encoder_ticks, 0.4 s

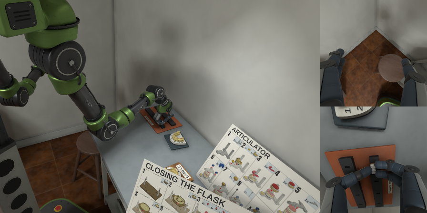R joints 9 17 85 -16 -64 -155, 623 -337 38, 0 0 -100, -85 53 0, 4, tips 0 -12 129, 12 10 130, -12 10 131. L joints 30 10 90 45 -81 58, 610 416 53, 57 20 -80, 21 -97 -9, 126, tips 0 75 145, 12 -74 147, -12 -74 147. Torso joints 699. Base. Camera -331 -768 849, 75 36 -56, 48 -87 9
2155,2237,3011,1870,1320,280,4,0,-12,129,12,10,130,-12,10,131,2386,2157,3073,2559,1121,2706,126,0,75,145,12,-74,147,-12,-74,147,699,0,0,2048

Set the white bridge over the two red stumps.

2138,2123,3154,1739,1460,372,0,0,-9,128,12,8,129,-12,7,129,2387,2157,3074,2559,1120,2706,126,0,75,145,12,-74,147,-12,-74,147,699,0,0,2048
